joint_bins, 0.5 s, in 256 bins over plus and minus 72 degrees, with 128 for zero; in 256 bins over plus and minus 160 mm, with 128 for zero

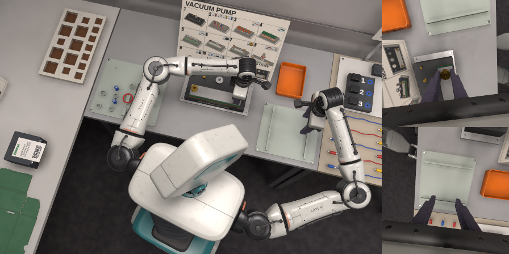R joints 103 49 -86 90 99 -104 120, 489 -277 983, 0 0 -100, 98 22 0, 56. L joints 105 8 -97 75 105 -89 167, 492 1 941, 0 0 -100, -98 -19 0, 27. Torso joints 294. Base. Camera -69 -76 2267, 26 14 -96, 45 -89 -1

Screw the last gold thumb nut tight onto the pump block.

128 128 128 128 128 128 128 112 126 128 131 128 126 126 87 0 128 128 128 128
